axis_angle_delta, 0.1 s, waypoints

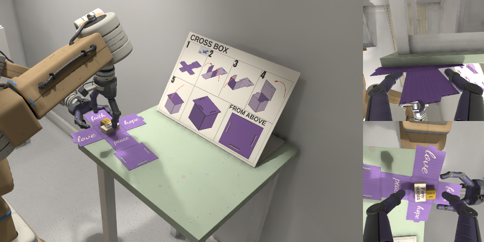R 435 -51 858, 0 8 -100, 1 100 8, 78, tips 0 -47 146, 0 48 146. L 462 18 798, -1 -100 0, 100 -1 0, 90, tips 0 53 146, 0 -53 147. Base. Camera -85 -808 1454, 64 54 -55, 68 -73 7

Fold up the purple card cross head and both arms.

right position: 0.1 0.0 -0.1; rotation: 0.31 0.19 0.93 0.7; gripper: 7.9; thumb: 0.0 0.0 0.0; index: 0.0 0.0 0.0
left position: 0.0 0.0 -0.1; rotation: 0.72 0.05 0.70 0.3; gripper: 8.3; thumb: 0.0 -0.7 0.0; index: 0.0 0.5 0.0
base: 0.0 0.1 0.0
